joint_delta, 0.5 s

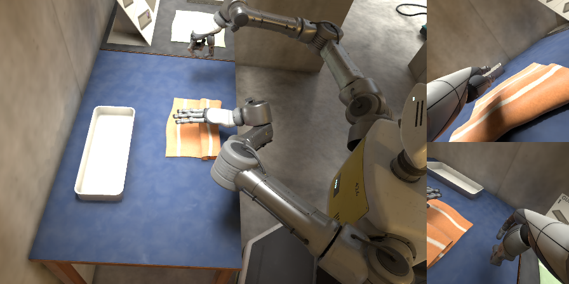R joints 40 80 -25 94 91 -65 6, 657 -498 134, -4 14 -99, 96 29 0, 6, tips 17 35 122, 18 66 124, 7 47 80, -11 43 71. L joints 95 -8 -103 84 40 -101 133, 581 -249 19, 45 10 -89, -86 -20 -46, 41, tips 30 -104 102, 29 -155 105, 5 -166 110, -19 -156 106. Torso joints 602. Base. Camera 441 502 980, 7 -59 -80, -96 -25 10

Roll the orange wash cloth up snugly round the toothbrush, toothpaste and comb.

R498498498499497503499499t500500500i500500500m500500499r500500500 L507463528551524418538499t500499499i500500500r500500500 T504 B500500500
